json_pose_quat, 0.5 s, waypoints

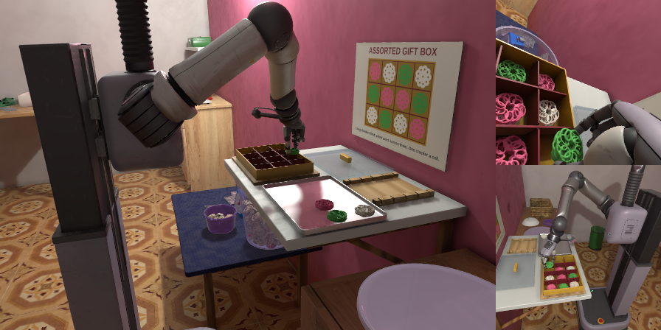R 459 147 60, 0 0 -100, 66 75 0, 24, tips 13 14 104, 12 64 105, 5 36 58, -8 34 52. Base. Camera 102 -879 382, 20 93 -32, 97 -22 -4
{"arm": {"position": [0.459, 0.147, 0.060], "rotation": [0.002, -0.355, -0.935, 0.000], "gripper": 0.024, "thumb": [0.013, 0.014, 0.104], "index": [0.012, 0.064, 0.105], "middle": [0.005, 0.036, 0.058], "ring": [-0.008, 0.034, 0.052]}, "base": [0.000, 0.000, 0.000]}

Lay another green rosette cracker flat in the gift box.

{"arm": {"position": [0.458, 0.148, 0.039], "rotation": [0.000, -0.355, -0.935, 0.004], "gripper": 0.009, "thumb": [0.013, 0.019, 0.104], "index": [0.013, 0.060, 0.104], "middle": [0.005, 0.036, 0.057], "ring": [-0.008, 0.035, 0.051]}}
